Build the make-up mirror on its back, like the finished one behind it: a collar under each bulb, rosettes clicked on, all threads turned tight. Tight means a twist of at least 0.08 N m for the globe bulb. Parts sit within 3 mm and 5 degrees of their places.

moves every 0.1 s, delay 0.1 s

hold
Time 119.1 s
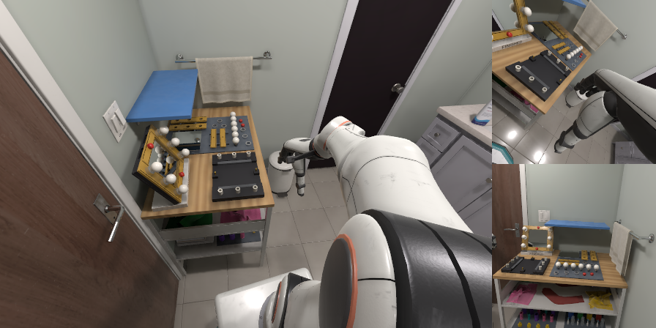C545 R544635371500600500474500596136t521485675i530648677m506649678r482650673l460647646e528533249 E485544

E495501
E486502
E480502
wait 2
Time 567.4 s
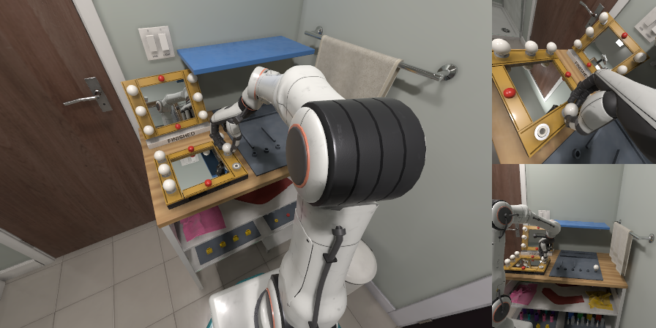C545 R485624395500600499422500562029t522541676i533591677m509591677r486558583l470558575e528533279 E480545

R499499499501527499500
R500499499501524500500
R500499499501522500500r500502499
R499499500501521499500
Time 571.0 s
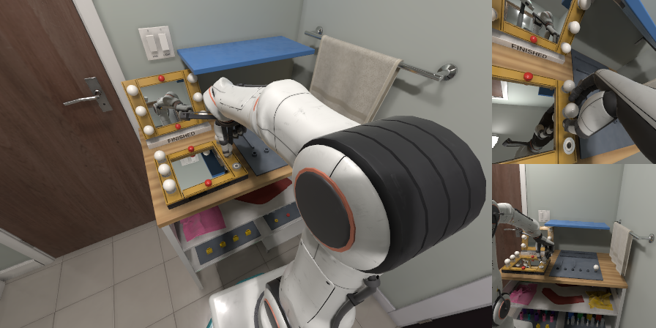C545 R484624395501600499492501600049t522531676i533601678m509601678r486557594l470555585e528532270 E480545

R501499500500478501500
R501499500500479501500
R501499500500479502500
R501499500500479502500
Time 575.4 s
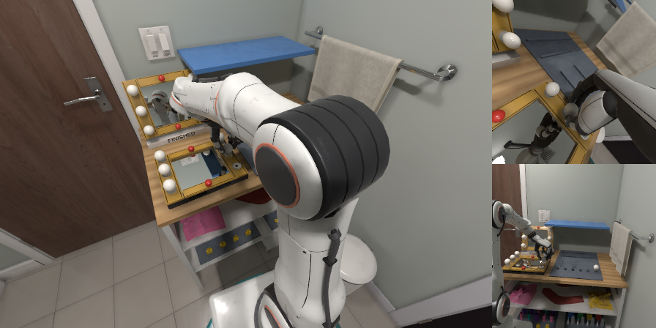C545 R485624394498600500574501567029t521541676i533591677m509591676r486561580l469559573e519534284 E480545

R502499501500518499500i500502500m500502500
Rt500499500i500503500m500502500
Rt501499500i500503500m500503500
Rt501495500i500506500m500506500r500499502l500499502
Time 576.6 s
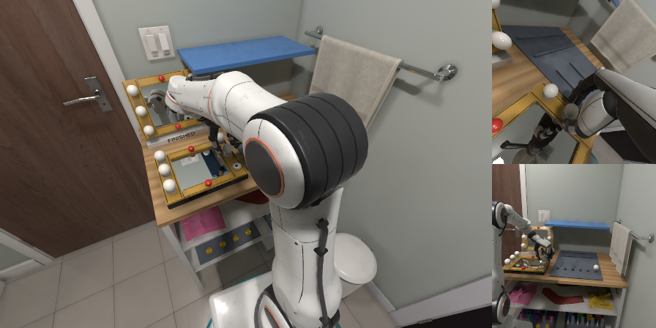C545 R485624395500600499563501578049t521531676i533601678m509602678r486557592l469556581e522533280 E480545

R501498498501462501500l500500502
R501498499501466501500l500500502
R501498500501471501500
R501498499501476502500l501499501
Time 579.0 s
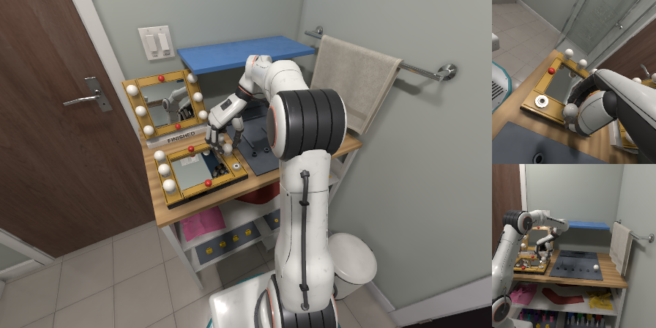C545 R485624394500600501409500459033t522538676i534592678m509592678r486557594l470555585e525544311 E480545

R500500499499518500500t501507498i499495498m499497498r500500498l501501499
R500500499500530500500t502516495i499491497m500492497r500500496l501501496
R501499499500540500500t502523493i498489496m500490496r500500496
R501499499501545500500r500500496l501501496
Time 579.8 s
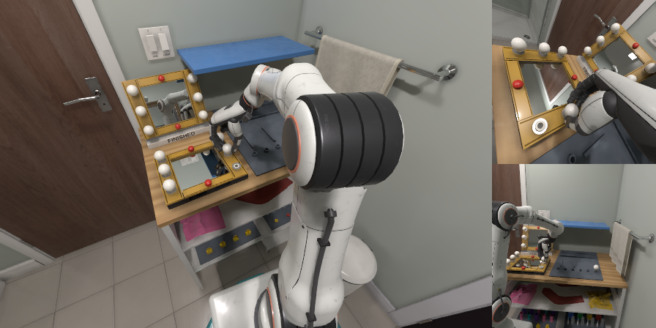C545 R484624395500600498413501549029t521539676i534590678m508589677r486557586l470557578e528533283 E480545

R501499499502528499500
R501499499501527499500r499501496l500501497
R501499499501524499500
R501499499501522499500
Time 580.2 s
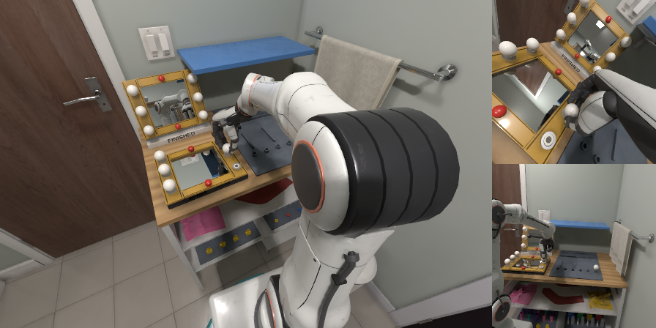C545 R485624395499600499441500581029t521539676i534590678m508589677r486558582l469559574e528532273 E480545

R501499499501521499500r500502499l500501499
R500499499500521499500
R500499499500522499500
R501499499500522498500r499502499
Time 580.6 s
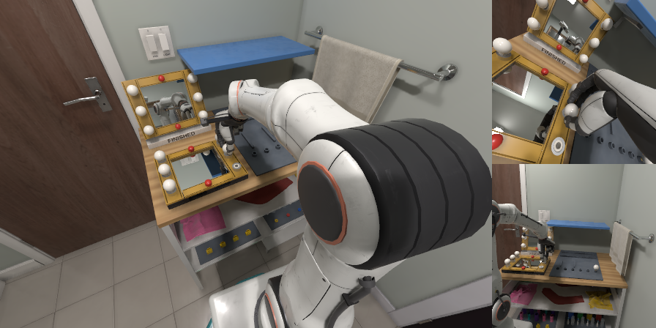C545 R484624395499600499471500596029t521539676i534590678m508589677r486560580l469560573e529532270 E480545

R501499499500521498500
R501499499500521499500
R501499499500522499500
R501499499500527499500
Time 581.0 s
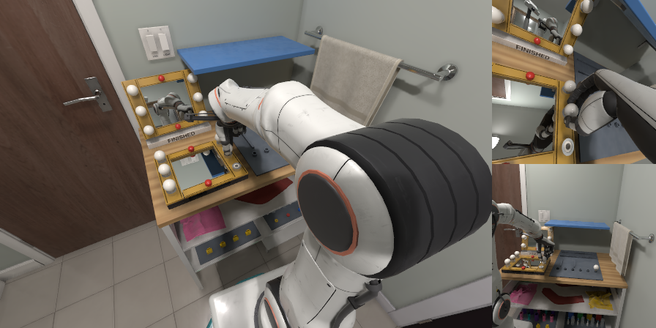C545 R485624395499600500499500600029t521539676i534590678m508589677r485561580l469560572e528532270 E480545

R501499499499533499500
R501499500499537499500
R501499500499542498500
R501498500499545498500
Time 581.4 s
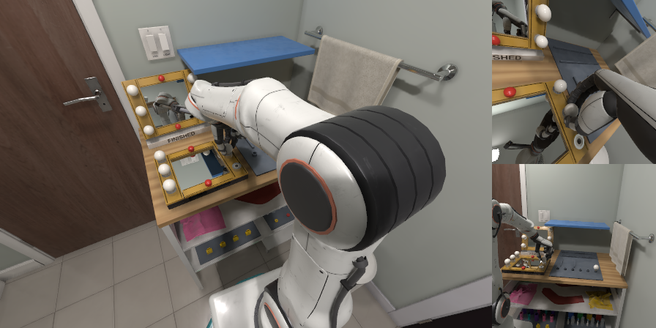C545 R485624395499600501552500585029t522539676i534590678m508589677r485561580l469560572e522533279 E480545

R501498500499541499500
R501498499499533499500
R501498499499520499500
Rt506522494
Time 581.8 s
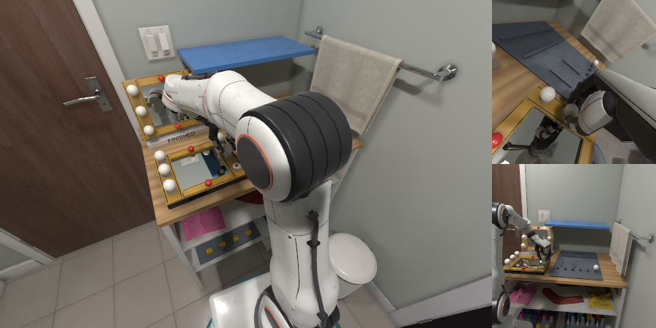C545 R485624395500600501588500548029t520539676i534589678m509589678r485561580l469560572e514536290 E480545

hold
hold
Rt505518495i498491497m500492497
Rt502507499i499496499m500497499
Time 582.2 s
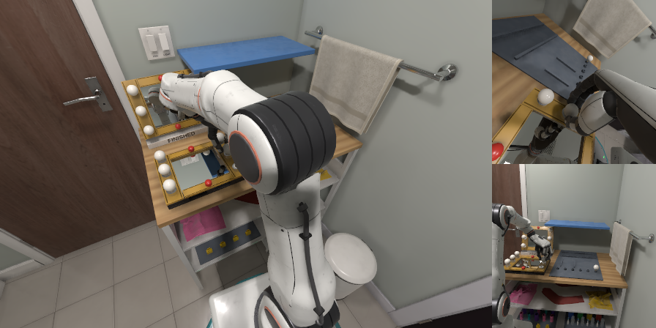C545 R485624395500600500590499543029t520539676i534589678m509590678r485561579l469560572e513537292 E480545

Rt500499500i500501500m500501500
R501498499500498501500t500499500i500501500m500501500
R501499499500491501500t500499500i500502500m500502500
R501499499500482500500t500501500i500499500m500500499
R501499499500473500500t499498500i500502500m500503500
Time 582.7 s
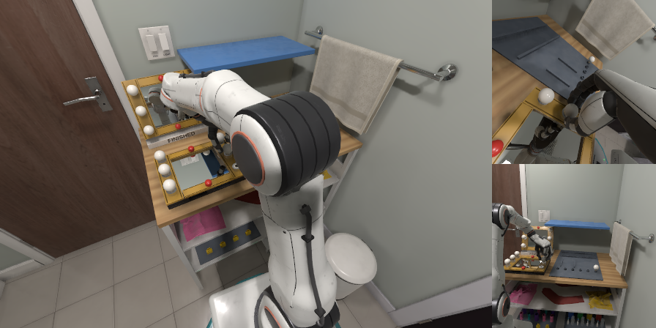C545 R485624395500600500587500549033t521537677i535592678m509591678r485561579l469560572e514536290 E480545

R501499499500468500500t501502500i499496500m500501500r501496514l501496512
R501498499500471501500t501510498i499495499m500496499r501496513l501496511
R501499499500477501500t502518496i498491497m500492497r500499506l501498505
R501499499501487501500t502523494i498489496m500489496r500500496l501501496
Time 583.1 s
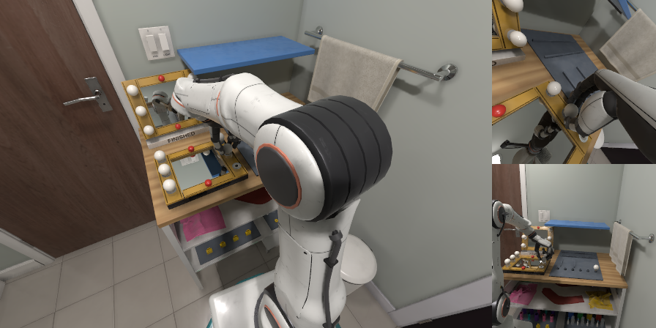C545 R485624395500600499556501583030t522539676i534590678m509591677r486557591l469556583e522533279 E480545

R501499499501498500500i498488496m500492497r500500496l501501496
R501499499501509500500t499521494r500501496l501501497
R501498500501518500500r500501496l501501497
R501498500500526500500m499491497l500501497
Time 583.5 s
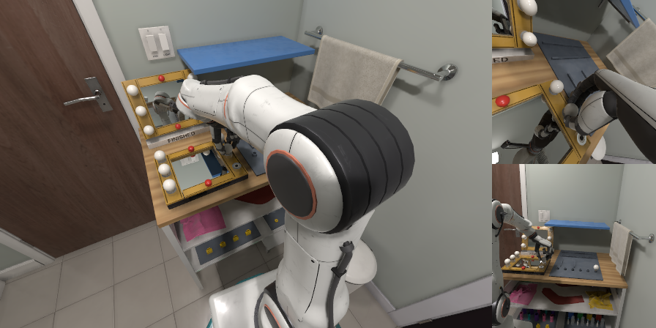C545 R485624395500600500558500581028t521540676i534590678m509590677r486558586l470557578e521533280 E480545

R502499500500532500500t502519495i498490497m499492497r499501496l500501497
R502499499500531500500t506521494i498490497m499489496r499501496l500501497
R502498498499524499500t510521495
R502498499499514499500r500502498l500501498
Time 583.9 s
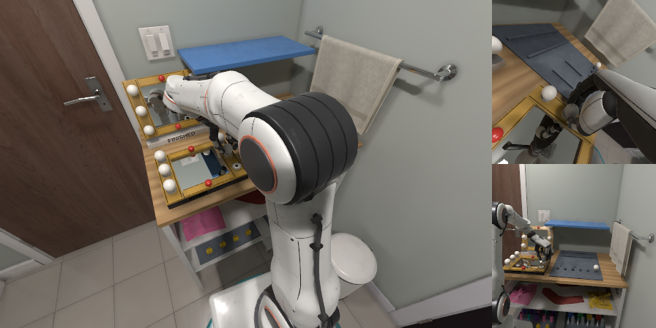C545 R485624395499600501585500553028t513541675i534588677m509591677r486559582l469559574e515536288 E480545

Rt515521495
hold
Rt518521495
Rt514516497i498493498m500492497
Rt505505499i499498499m500497499
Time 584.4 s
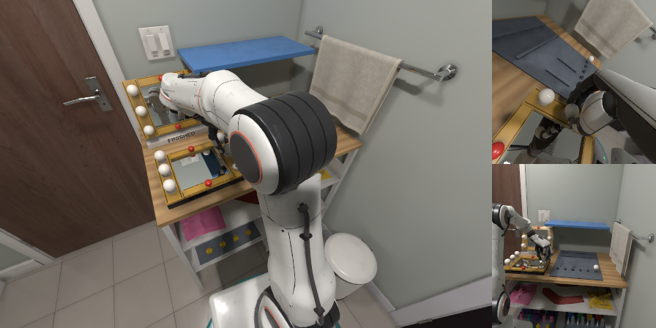C545 R485624395500600501590500544027t511541675i535587677m509591677r486560580l469560572e513537291 E480545

Rt500499500i500501500m500501500
Rt500499500i500501500
Rt500499500i500501500m500502500
R501499499t500499500i499502500m500503500
Rt502495500i499507500m500506500r500499502l500499502
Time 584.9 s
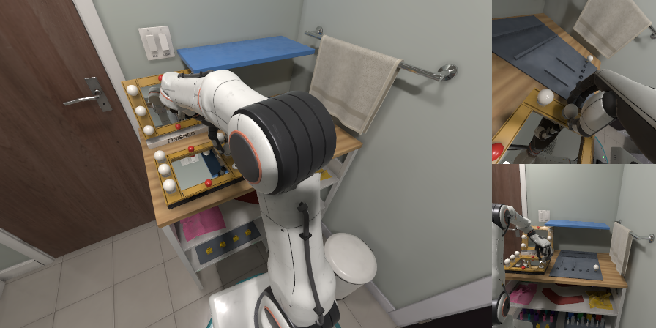C545 R485624395500600500590500543032t511538676i536590678m509592677r486560580l469560572e513537292 E480545

Rt507493501i499511500m500507501r500496504
Rt508495501i499508500m500505500r500498508l501497507
Rt507499501r500499506l501499504
R501497499m500501500r500500504l501498507
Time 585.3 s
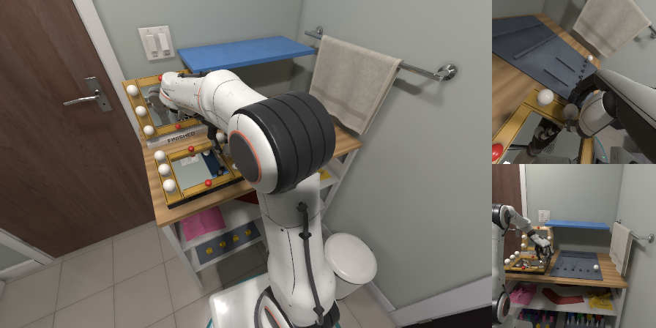C545 R485624395500600500590500543046t517532676i534600678m509599678r486557584l469558575e513537292 E480545

R501487499r500500503l501499506
R501477500500499501500t501500500r500500503l501498504
R505474503498494502500r500500503l500500502
R511476507496488503500r500500503l500500501
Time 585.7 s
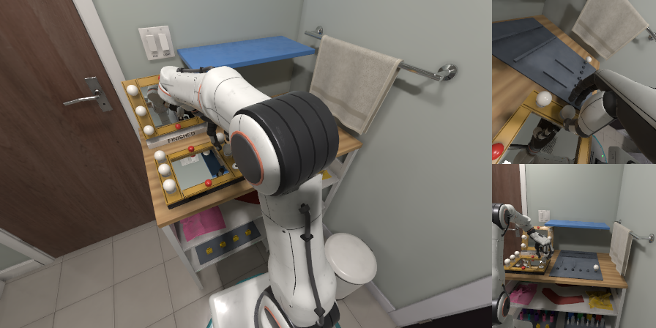C545 R485618395499600500590501544047t521532677i534600678m509600678r486557590l470555583e514536290 E480545

R520479512495485503500r500500503
R527482517495483503500
R533486520496482504500
R537490521496481503500
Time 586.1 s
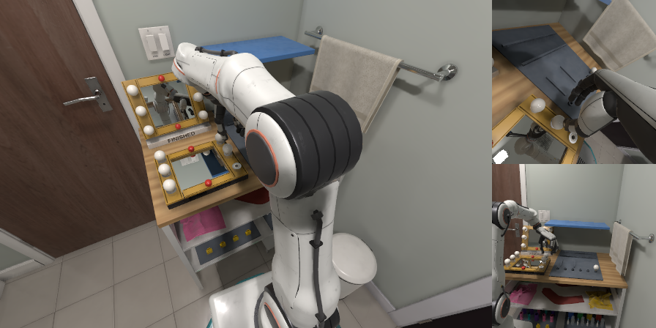C545 R492610400497600492579508561047t521532677i534600678m509600678r486557593l469556584e518535289 E480545

R541492522497481502500
R541494523498482503500
R542496522498482503500
R543498521499482502500
